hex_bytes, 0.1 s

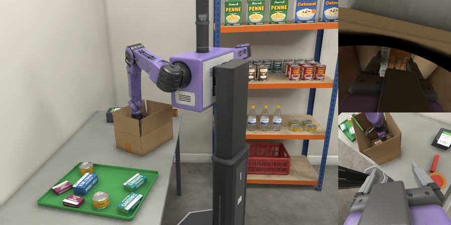R 11 478 1845, -58 67 -45, -61 0 79, 94. L -204 735 1573, 6 100 -5, 60 0 80, 68. Base. Camera 777, -2 35 94, 100 4 0

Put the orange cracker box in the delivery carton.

8008008008008008000138007FF8078008008001EE800800800
